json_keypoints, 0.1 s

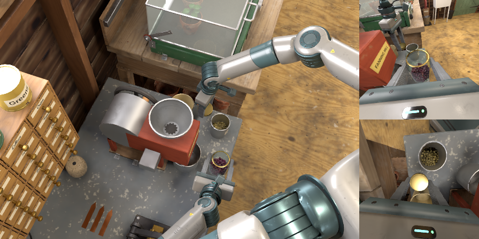R 637 79 85, 5 -1 -100, -54 84 -3, 60. L 389 152 159, 64 -59 -50, -68 -74 0, 70. Camera 31 501 1386, 41 -21 -89, -43 -90 1
{"right": {"points": [631.3, 79.7, 204.6, 658.4, 45.3, 86.1, 615.3, 112.1, 83.5]}, "left": {"points": [312.8, 222.6, 218.9, 359.0, 119.1, 159.2, 419.9, 185.2, 159.2]}}

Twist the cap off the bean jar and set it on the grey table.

{"right": {"points": [628.4, 86.7, 162.3, 649.4, 57.5, 42.6, 609.2, 114.6, 42.0]}, "left": {"points": [312.6, 222.6, 219.3, 362.2, 122.7, 159.7, 416.2, 181.4, 159.7]}}
